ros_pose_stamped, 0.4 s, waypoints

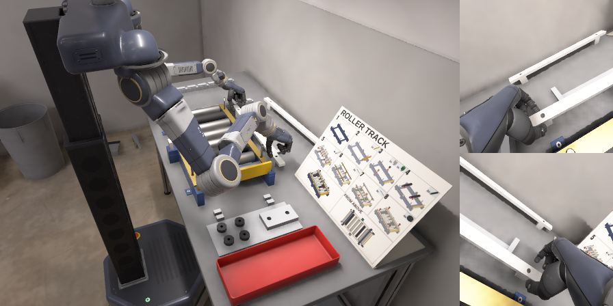R 523 -147 62, 0 0 -100, 100 -1 0, 23, tips 15 20 124, 15 73 125, 6 44 74, -10 40 66, -21 39 59. L 529 252 43, -3 -32 -95, -100 7 0, 15, tips 16 -25 124, 15 -64 125, 7 -45 62, -10 -43 56, -22 -42 51. Base. Camera 15 -963 794, 28 74 -61, 93 -37 -1
right_pose: {position: {x: 0.5230, y: -0.1474, z: 0.0616}, orientation: {x: -0.711, y: -0.703, z: -0.001, w: 0.000}}
right_gripper: {position: 0.0235}
right_thumb: {thumb_x: 0.0146, thumb_y: 0.0201, thumb_z: 0.1243}
right_index: {index_x: 0.0150, index_y: 0.0732, index_z: 0.1253}
right_middle: {middle_x: 0.0059, middle_y: 0.0438, middle_z: 0.0740}
right_ring: {ring_x: -0.0100, ring_y: 0.0400, ring_z: 0.0659}
right_little: {little_x: -0.0214, little_y: 0.0393, little_z: 0.0595}
left_pose: {position: {x: 0.5288, y: 0.2524, z: 0.0432}, orientation: {x: 0.674, y: -0.720, z: 0.111, w: 0.122}}
left_gripper: {position: 0.0153}
left_thumb: {thumb_x: 0.0157, thumb_y: -0.0245, thumb_z: 0.1244}
left_index: {index_x: 0.0150, index_y: -0.0644, index_z: 0.1254}
left_middle: {middle_x: 0.0069, middle_y: -0.0452, middle_z: 0.0625}
left_ring: {ring_x: -0.0099, ring_y: -0.0431, ring_z: 0.0558}
left_little: {little_x: -0.0219, little_y: -0.0415, little_z: 0.0511}
base: {forward: 0.0000, left: 0.0000, turn_left: 0.000}

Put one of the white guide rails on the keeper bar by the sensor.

right_pose: {position: {x: 0.5229, y: -0.1475, z: 0.0407}, orientation: {x: -0.711, y: -0.703, z: -0.001, w: 0.000}}
right_gripper: {position: 0.0233}
right_thumb: {thumb_x: 0.0147, thumb_y: 0.0201, thumb_z: 0.1243}
right_index: {index_x: 0.0145, index_y: 0.0734, index_z: 0.1249}
right_middle: {middle_x: 0.0058, middle_y: 0.0437, middle_z: 0.0740}
right_ring: {ring_x: -0.0100, ring_y: 0.0400, ring_z: 0.0660}
right_little: {little_x: -0.0210, little_y: 0.0395, little_z: 0.0595}
left_pose: {position: {x: 0.5255, y: 0.2463, z: 0.0397}, orientation: {x: 0.702, y: -0.712, z: 0.007, w: 0.007}}
left_gripper: {position: 0.0236}
left_thumb: {thumb_x: 0.0146, thumb_y: -0.0198, thumb_z: 0.1244}
left_index: {index_x: 0.0151, index_y: -0.0728, index_z: 0.1254}
left_middle: {middle_x: 0.0059, middle_y: -0.0432, middle_z: 0.0731}
left_ring: {ring_x: -0.0098, ring_y: -0.0411, ring_z: 0.0643}
left_little: {little_x: -0.0216, little_y: -0.0398, little_z: 0.0569}
